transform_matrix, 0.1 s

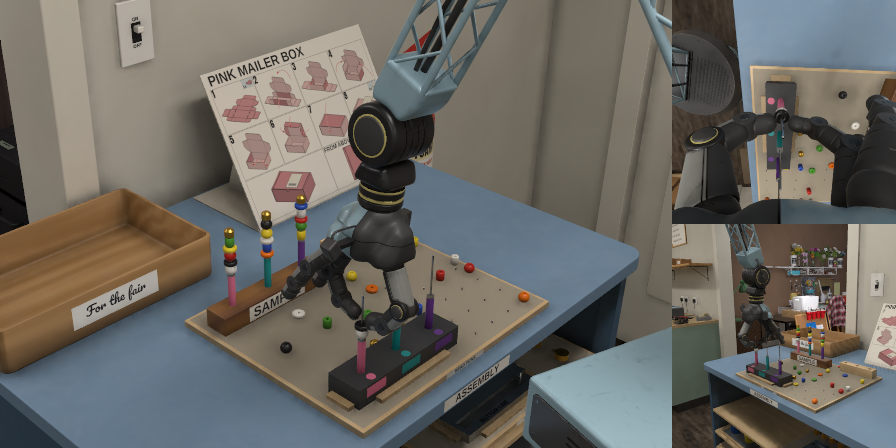R 540 216 130, 0 13 -99, 95 30 4, 14, tips 0 -22 158, 30 111 168, 0 15 160, -30 111 167. Camera -453 796 919, 77 -42 -49, -47 -88 1
matrix: -0.305 0.952 -0.001 0.540 0.944 0.303 0.129 0.216 0.123 0.039 -0.992 0.130; gripper: 0.014; thumb: 0.000 -0.022 0.158; index: 0.030 0.111 0.168; middle: 0.000 0.015 0.160; ring: -0.030 0.111 0.167

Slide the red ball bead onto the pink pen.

matrix: -0.272 0.962 0.003 0.542 0.954 0.269 0.129 0.213 0.123 0.038 -0.992 0.152; gripper: 0.020; thumb: 0.000 -0.026 0.158; index: 0.030 0.117 0.164; middle: 0.000 0.021 0.160; ring: -0.030 0.117 0.163
